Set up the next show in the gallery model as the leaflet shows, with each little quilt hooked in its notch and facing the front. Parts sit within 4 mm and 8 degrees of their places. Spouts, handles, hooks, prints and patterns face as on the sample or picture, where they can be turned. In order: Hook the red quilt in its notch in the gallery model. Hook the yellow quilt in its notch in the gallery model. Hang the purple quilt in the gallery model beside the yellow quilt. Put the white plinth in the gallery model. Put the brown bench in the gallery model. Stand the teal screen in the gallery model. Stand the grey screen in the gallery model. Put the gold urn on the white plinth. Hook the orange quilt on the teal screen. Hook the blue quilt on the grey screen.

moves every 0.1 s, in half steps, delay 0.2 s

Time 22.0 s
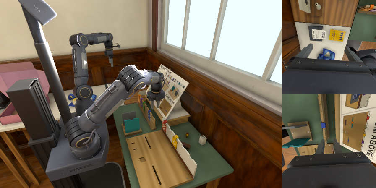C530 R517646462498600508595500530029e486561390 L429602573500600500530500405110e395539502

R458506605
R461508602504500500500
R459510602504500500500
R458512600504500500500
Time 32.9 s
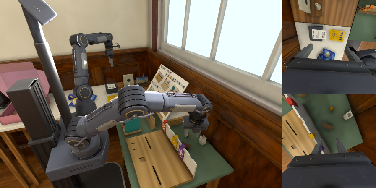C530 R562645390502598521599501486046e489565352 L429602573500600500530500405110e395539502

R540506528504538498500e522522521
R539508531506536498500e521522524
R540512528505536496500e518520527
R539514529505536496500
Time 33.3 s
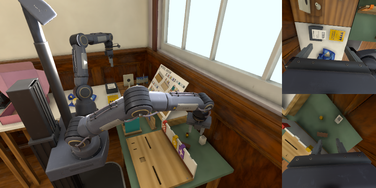C530 R570646397509597522592501460046e493569357 L429602573500600500530500405110e395539502

R539516529505538496500
R537518526505538496500
R534520525503536497500
R534522523503536497500
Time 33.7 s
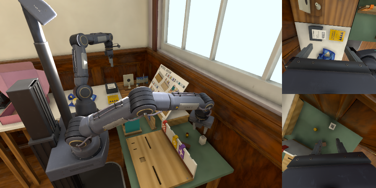C530 R580650404518596522575500434046e498574364 L429602573500600500530500405110e395539502

R533524521502536495500
R529528518502538495500
R527532517502536495500
R524542516502534495500
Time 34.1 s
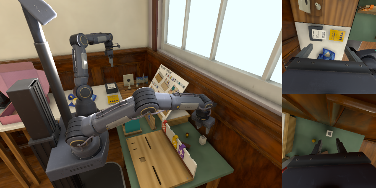C530 R586656408526595517555500417046e500578372 L429602573500600500530500405110e395539502

R520552511502528495500
R511550506501518497500
R503540501
R500518500
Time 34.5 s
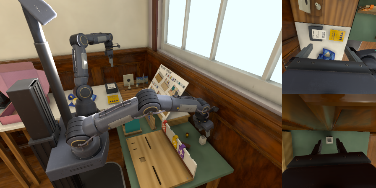C530 R591666411531594513537500407046e503584378 L429602573500600500530500405110e395539502

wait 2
R497500499
hold
R497508499
R497516497
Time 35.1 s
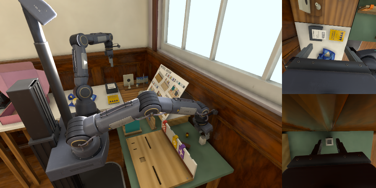C530 R591668412532594512537500407046e504586378 L429602573500600500530500405110e395539502

R497528497
R498534496500500500489
R498530496
R498522496
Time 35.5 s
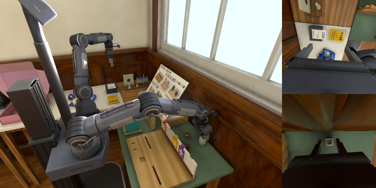C530 R591672412532594512537500407046e504587378 L429602573500600500530500405110e395539502

R497512499
hold
hold
R497498499502500499489
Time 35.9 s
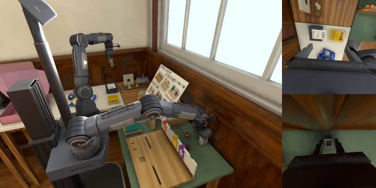C530 R591677411531594512537500407035e505590379 L429602573500600500530500405110e395539502

hold
hold
R499498498
R499498498499500498496
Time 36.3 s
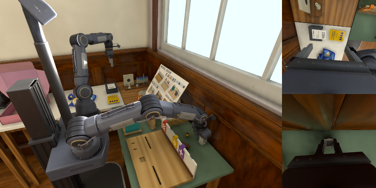C530 R591677411532594513537500407028e505590378 L429602573500600500530500405110e395539502

hold
hold
R499482498
R497464497
R488436497500494500500
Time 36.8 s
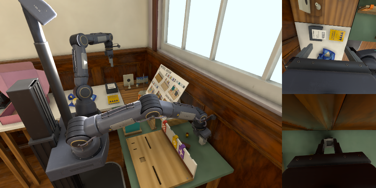C530 R591677411532594513537500407028e505589378 L429602573500600500530500405110e395539502

R473420494499486503500
R458412488499476503500
R443420483498468501500
R434432478498464501500
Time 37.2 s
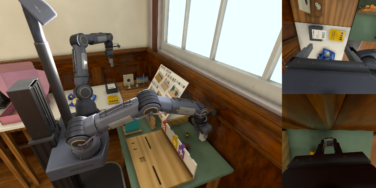C530 R589666411532594514541499409028e502581376 L429602573500600500530500405110e395539502

R429444480498462501500
R423452478498460501500
R417458474498462501500
R412462472498462501500
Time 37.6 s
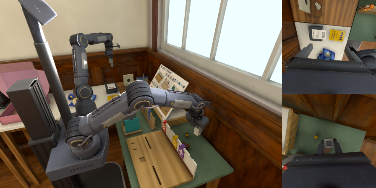C530 R576651407527594520562498422028e493567366 L429602573500600500530500405110e395539502

R406466473498462501500
R403472472498462501500
R401478471498462501500
R397484468498460501500
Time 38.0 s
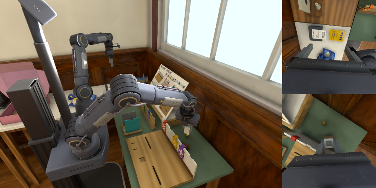C530 R555643401521595525583497445028e478554352 L429602573500600500530500405110e395539502

R397488468498460501500
R400494469498462501500
R402500470498462501500
R407506470498462501500
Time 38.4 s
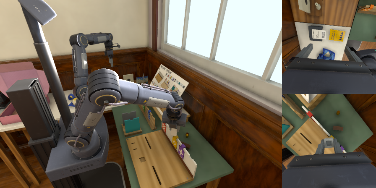C530 R535639394513595529595496471028e464547344 L429602573500600500530500405110e395539502

R409510471498462501500
R414516471497462499500
R417522474499462498500
R417534474500462500500
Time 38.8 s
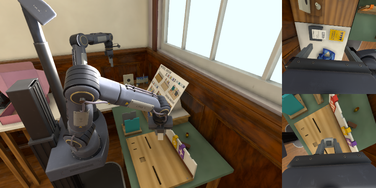C530 R515641388505595530600495498028e452542341 L429602573500600500530500405110e395539502

R422548475500464500500
R437570479499472498500
R457586486499482498500
R477586492
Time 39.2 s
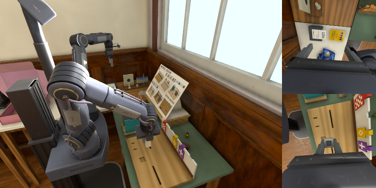C530 R499650383498595530597494524028e448542340 L429602573500600500530500405110e395539502

R492578497e564538477
R497558499
R499538498
R499518498
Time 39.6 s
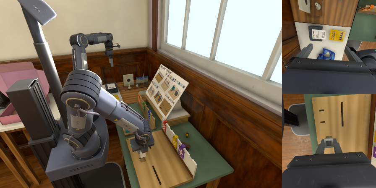C530 R495665382497595530595494529028e458547337 L429602573500600500530500405110e395539502

hold
hold
hold
R497500499
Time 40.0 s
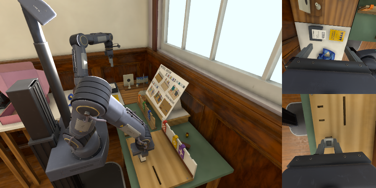C530 R495671381497596529595494529028e463550336 L429602573500600500530500405110e395539502

R496504502498498501500
R496508502
R498508501
R497504499
R492502501
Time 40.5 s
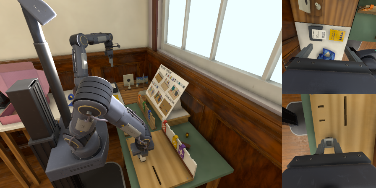C530 R495672382496596528595495530028e464551336 L429602573500600500530500405110e395539502

hold
R496502502503500503500
R499504498506500508500
R501506497507500512500
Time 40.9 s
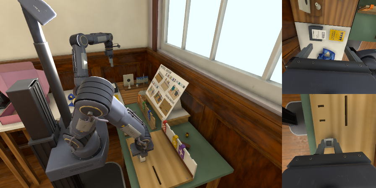C530 R494673382497596528595494530028e465551336 L429602573500600500530500405110e395539502

R501506497505500511500
R501504497502500506500
R499504498
hold
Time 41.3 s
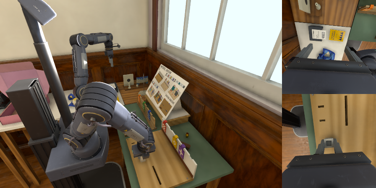C530 R495674382490594532595500530028e467554334 L429602573500600500530500405110e395539502

hold
R500498500500500500512
hold
hold
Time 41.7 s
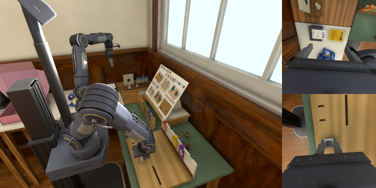C530 R495675382490594532595500530028e468555334 L429602573500600500530500405110e395539502

R497500499
hold
hold
hold
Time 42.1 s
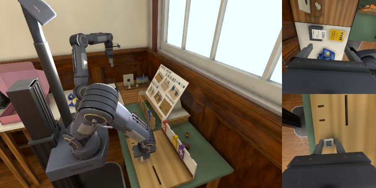C530 R495675382490594532595500530040e468555334 L429602573500600500530500405110e395539502

hold
R499484498
R500466500
R500442500
R507422501500504500540
R525410507496514500540
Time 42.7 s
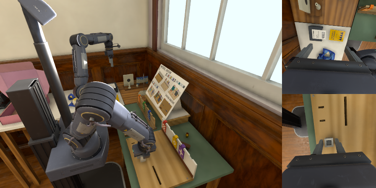C530 R495670382490594532595500530040e462551335 L429602573500600500530500405110e395539502

R542410512491522499540
R558424519488528498540
R572434521488532498531
R582450524488534498500
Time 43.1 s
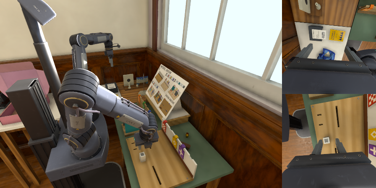C530 R500654383493595530598500521051e454545338 L429602573500600500530500405110e395539502

R592460526487534499500
R598472530487534501500
R598482532487534501500
R598494532487534501500
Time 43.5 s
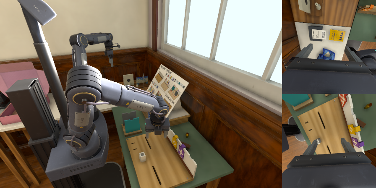C530 R519642389501598520600500495082e462546344 L429602573500600500530500405110e395539502

R598504532487534501500
R595516529488534503500
R587526526488534503500
R582542524488534503500
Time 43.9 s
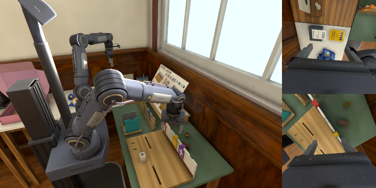C530 R538641396503599512596501473082e475552351 L429602573500600500530500405110e395539502

R570554522489532505500
R553574517491526504500
R534588509494518502500
R519594503
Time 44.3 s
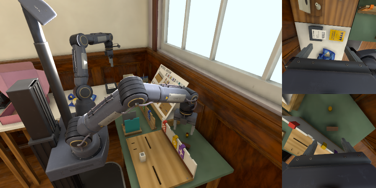C530 R555649401501600503587501451082e491564364 L429602573500600500530500405110e395539502

R506588499
R499566498
R497544499
R497520499
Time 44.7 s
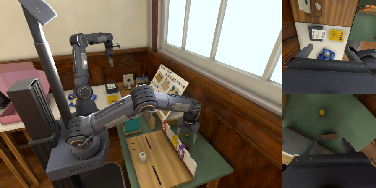C530 R561668403500600500583500444082e499575369 L429602573500600500530500405110e395539502

hold
hold
hold
R497510497
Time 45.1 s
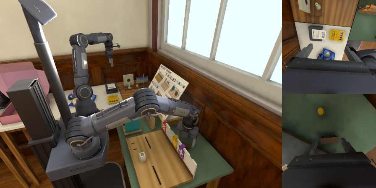C530 R560674403500600500583500444082e500578370 L429602573500600500530500405110e395539502

R497522497500500500489
R497530497
R498526496500498500500e509520496
R497516497
hold
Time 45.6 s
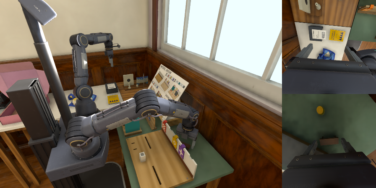C530 R560678403500600500583500444082e501579370 L429602573500600500530500405110e395539502

hold
R499498498500500500489
hold
hold
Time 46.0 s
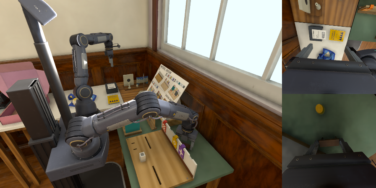C530 R560680403500600500583500445065e502581369 L429602573500600500530500405110e395539502

hold
R497484499500500500496
R497466499
R500440500
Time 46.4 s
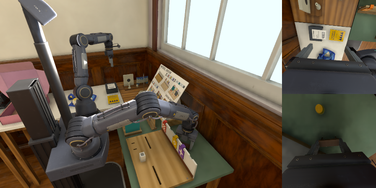C530 R560680403500600500583500445064e502580369 L429602573500600500530500405110e395539502

R500418500
R497402499
R490396498500502500500
R471400499500508500500
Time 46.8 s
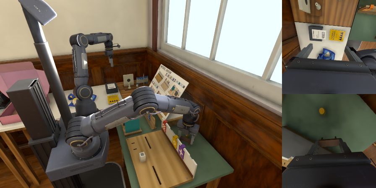C530 R560667403500600500583500445064e499575368 L429602573500600500530500405110e395539502

R449408502498514501500
R425428502498520501500
R408448502499526503500
R396464501497528503500
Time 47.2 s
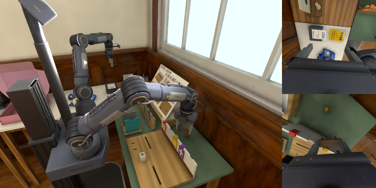C530 R551646403500600499578500437064e487560366 L429602573500600500530500405110e395539502

R394478502497526503500
R390492503497524503500
R393502504499522503500
R390510503499522503500
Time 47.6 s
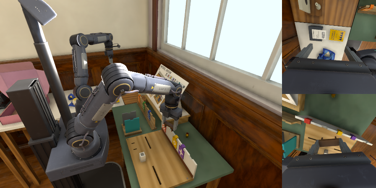C530 R529640404498600498565499424064e473548362 L429602573500600500530500405110e395539502

R392518502500522504500
R396528501500524504500
R401538503499524503500
R404550504499524503500
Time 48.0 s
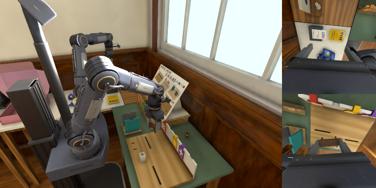C530 R509643404496600498553500415064e465543360 L429602573500600500530500405110e395539502

R412560503499522503500
R424572500499522503500
R437582501499520503500e539514531
R457580501499514503500
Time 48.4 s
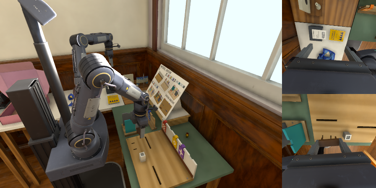C530 R488657405494600497536499407064e462541362 L429602573500600500530500405110e395539502

R476570499501508502500
R488552498
R495536498
R499516498
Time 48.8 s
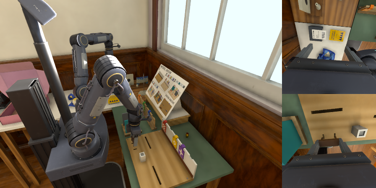C530 R482671405492600497529500404064e470545368 L429602573500600500530500405110e395539502

hold
hold
R499500498
R499504498
R500506500
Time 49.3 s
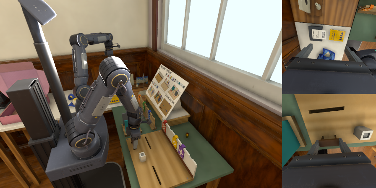C530 R482674405493600497529500404064e473547371 L429602573500600500530500405110e395539502

R500506500500498500500
R499506498
R500504496
R501502493
